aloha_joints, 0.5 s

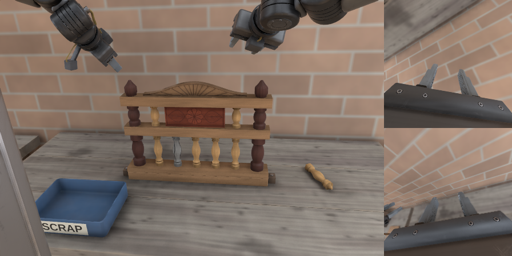R joints 65 49 -102 118 7 -45 99, 579 -172 368, 78 39 -48, 26 -91 -32, 50. L joints 72 38 -104 111 -37 -69 -81, 595 224 316, 78 5 -62, 34 80 49, 50. Torso joints 944. Camera -212 -256 495, 88 26 -41, 26 -96 -4
[1.258, 0.667, -1.808, 1.938, -0.648, -1.199, -1.410, 0.46, 1.141, 0.859, -1.782, 2.063, 0.131, -0.793, 1.728, 0.45, 0.944]

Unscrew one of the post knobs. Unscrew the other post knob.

[1.579, 0.707, -2.048, 1.996, -0.513, -0.577, -2.288, 0.46, 1.532, 0.770, -1.810, 2.006, -0.869, -0.405, 2.527, 0.45, 0.945]
